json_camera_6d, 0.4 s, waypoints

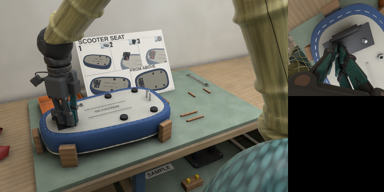R -232 67 693, -2 88 47, 29 -44 85, 9. Camera 521, 0 -88 -47
{"arm": {"position": [-0.232, 0.067, 0.693], "rotation": [-0.958, -0.148, 0.247, 0.288, -0.444, 0.848], "gripper": 0.009}}

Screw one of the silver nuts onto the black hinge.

{"arm": {"position": [-0.230, 0.062, 0.690], "rotation": [-0.893, 0.202, -0.403, -0.451, -0.423, 0.786], "gripper": 0.021}}
